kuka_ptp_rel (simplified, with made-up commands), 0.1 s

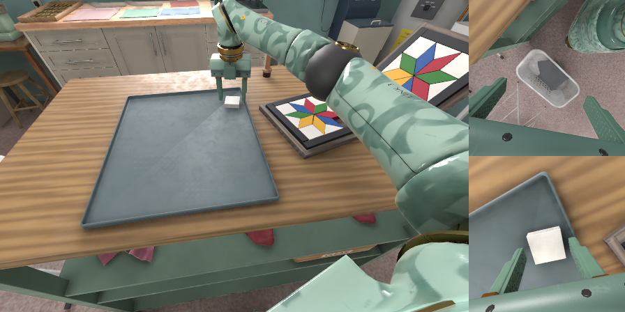R joints 98 25 -78 42 -142 119 8, 661 -296 970, 0 -2 -100, -54 -84 2, 61. L joints 155 81 -115 139 164 -129 -149, 300 317 1081, 1 0 -100, -97 -26 -1, 110. Torso joints 277. Base. Head -28 48. Camera 161 -37 1310, 59 -32 -74, -47 -88 0

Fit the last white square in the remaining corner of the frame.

R: PTP_REL {A1 -0.19, A2 -0.06, A3 0.05, A4 -0.20, A5 0.05, A6 -0.28, A7 0.02}
